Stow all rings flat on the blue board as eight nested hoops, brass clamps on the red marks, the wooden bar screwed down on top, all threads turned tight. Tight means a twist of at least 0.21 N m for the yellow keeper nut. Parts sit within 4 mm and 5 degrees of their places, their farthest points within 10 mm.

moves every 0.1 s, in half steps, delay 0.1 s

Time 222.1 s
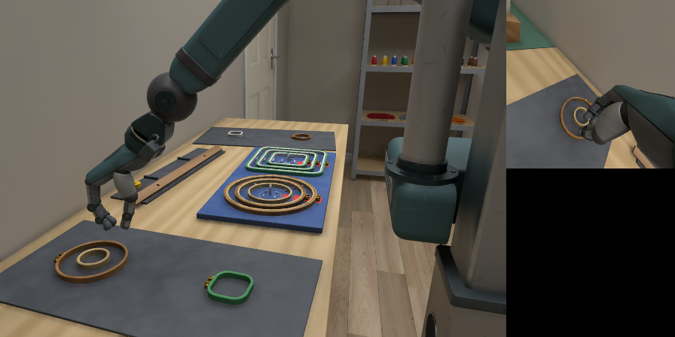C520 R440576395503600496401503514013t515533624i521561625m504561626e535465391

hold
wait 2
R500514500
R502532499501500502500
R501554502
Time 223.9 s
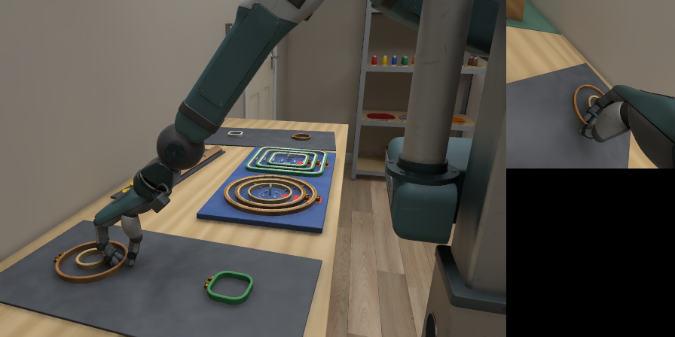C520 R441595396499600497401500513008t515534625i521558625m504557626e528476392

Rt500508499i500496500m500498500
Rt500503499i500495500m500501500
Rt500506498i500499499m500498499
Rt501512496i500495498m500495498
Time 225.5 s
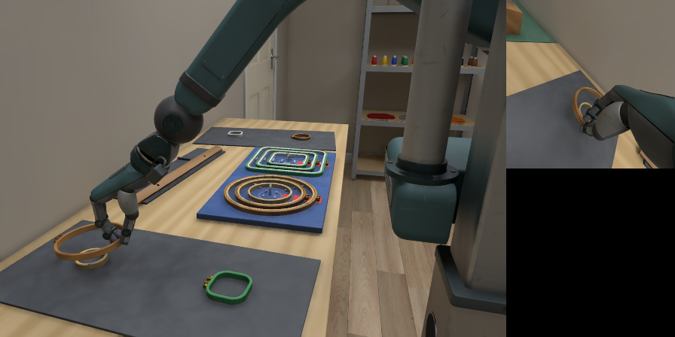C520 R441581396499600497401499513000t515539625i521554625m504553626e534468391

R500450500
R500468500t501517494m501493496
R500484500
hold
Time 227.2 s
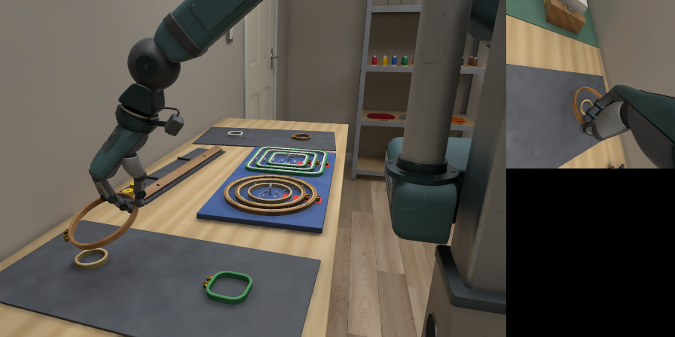C520 R448568398519594528409527468000t515539625i521554625m504553625e537463390

R523490508512452476500
R523488508510452477500
R523488510508450477500
R525488510506450476500
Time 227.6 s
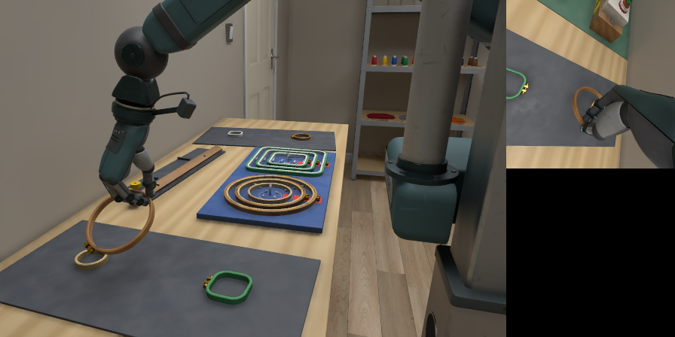C520 R452566400521587545432546443000t515539625i521554625m504553625e536464390

R525490510504450477500
R524492508502450478500
R524494506500450477500
R524496506498448477500
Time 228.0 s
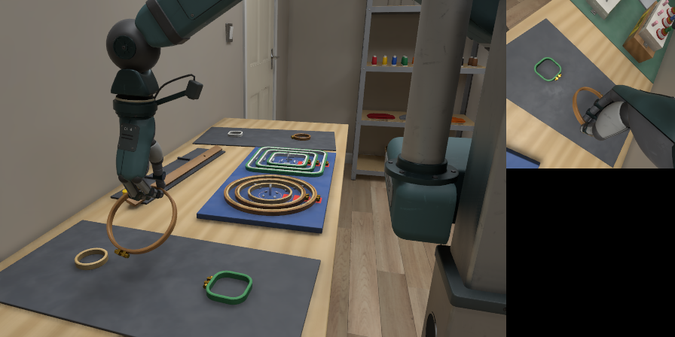C520 R458563403515581557471559425000t515539625i521554625m504553625e535466390

R523500504496450478500
R525502503494450479500
R524504501491450478500
R524506501489450478500
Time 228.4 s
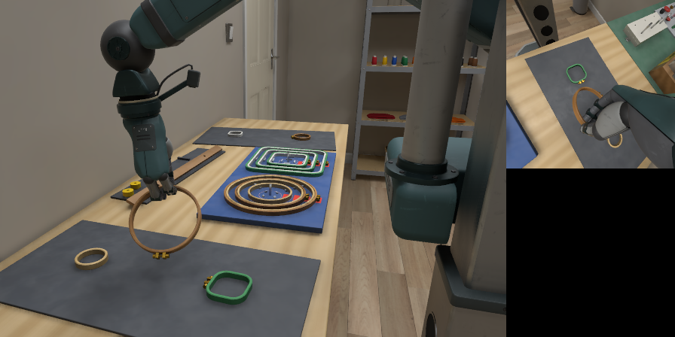C520 R462563404507580560506559420000t515539625i521554625m504553625e534467390

R523510500488450479500
R523510500485450478500
R523510498485452478500
R521508498481452479500
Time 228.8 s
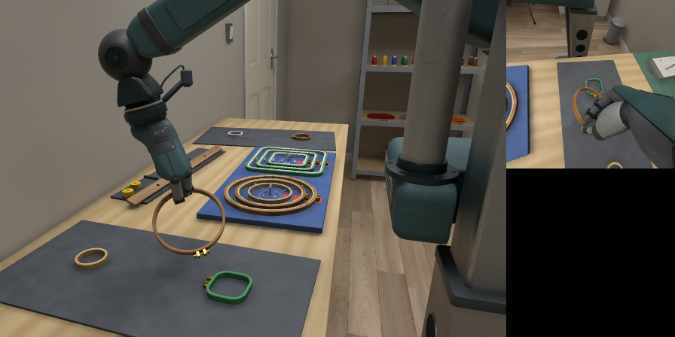C520 R467565404497585553549547427000t515539625i521554625m504553625e532470390

R520508497479454480500
R522510496479454480500
R519508495477454479500
R519508495475456480500
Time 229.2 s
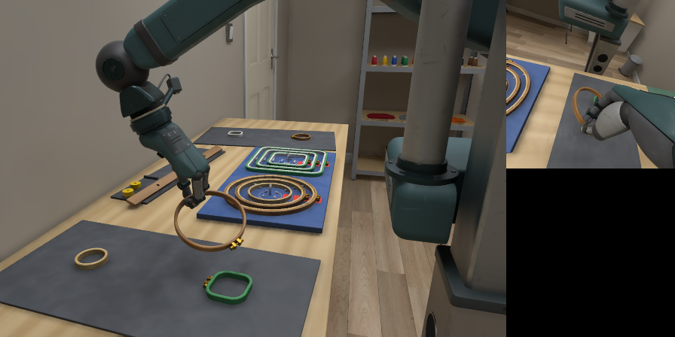C520 R471567403494591540575531441000t515539625i521554625m504553625e530473390

R519510495473458480500
R519510493471460481500
R514508492477468485500
R509504495484480491500
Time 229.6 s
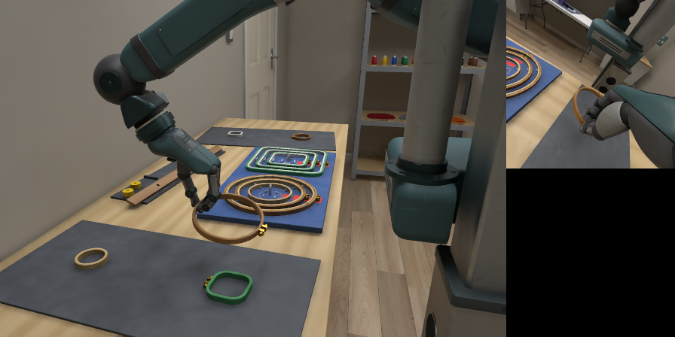C520 R476570401499598518595506469000t515539625i521554625m504553625e528477391

R504502499492490495500
R502500499
hold
hold
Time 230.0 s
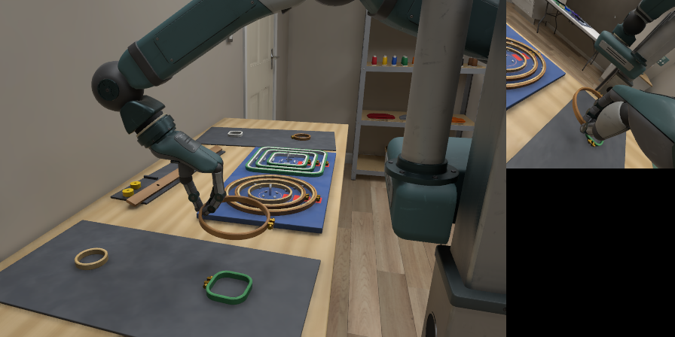C520 R477570401503599510598499478000t515539625i521554625m504553625e527479391

B503500500
B511500500
B523500501
Rt499515495i500490496m501492496 B534500502
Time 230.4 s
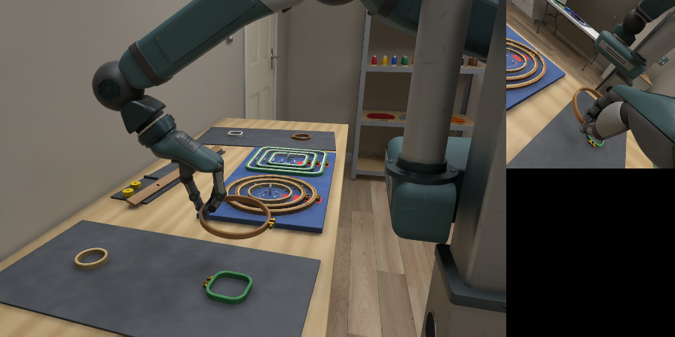C520 R478570402503599511598500478000t515539625i521554625m504553625e527479393

B545500502
B553500502
B560500503
B564500503
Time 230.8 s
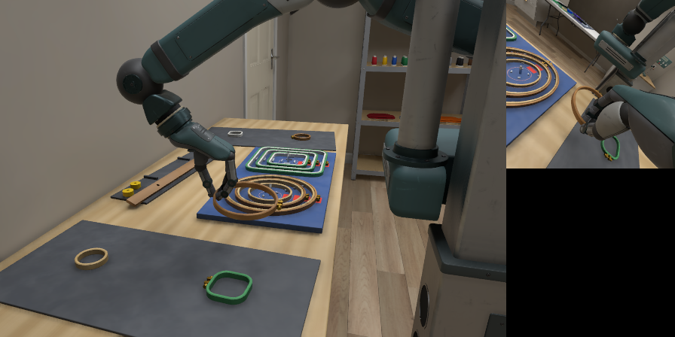C520 R482570419503599511598500478000t515538625i522553625m505553625e532479410

B566500503
B566500503
Rt500517494 B563500503
B558500503
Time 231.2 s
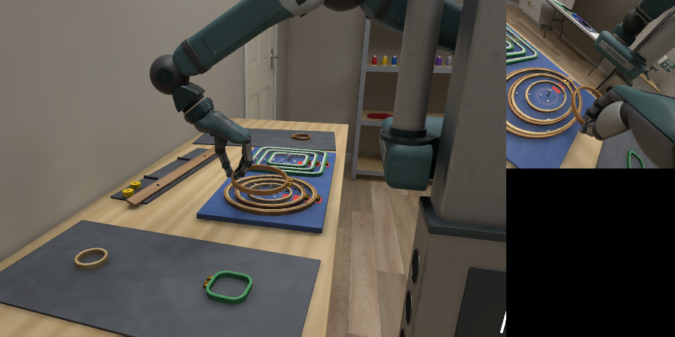C520 R489570445503599510598500479000t515538625i522553625m505553625e539479436

B551500503
B542500502
B531500502
B520500501
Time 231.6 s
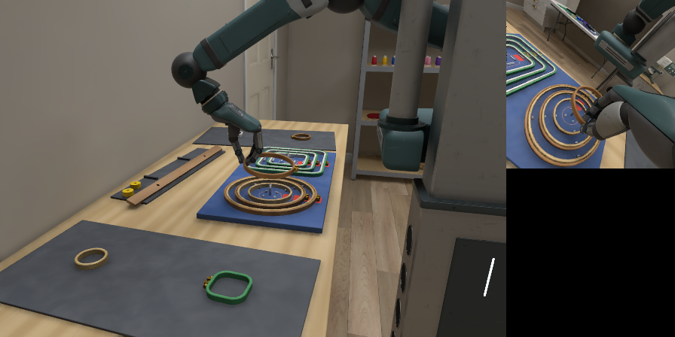C520 R495570466503599510598500480000t515538625i522553625m505553625e544479458

hold
hold
hold
hold
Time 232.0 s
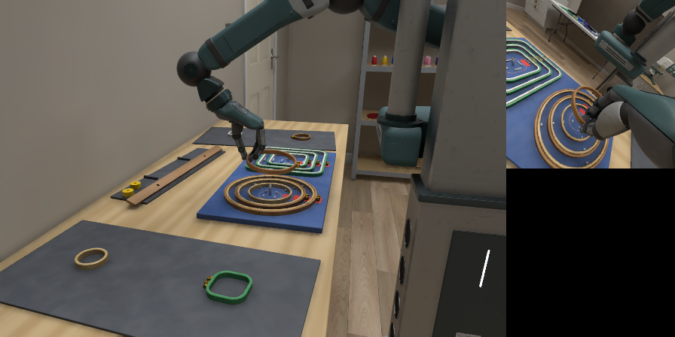C520 R496570471503599510598500480000t515538625i522553625m505553625e545479462

hold
hold
Rt501516494
hold
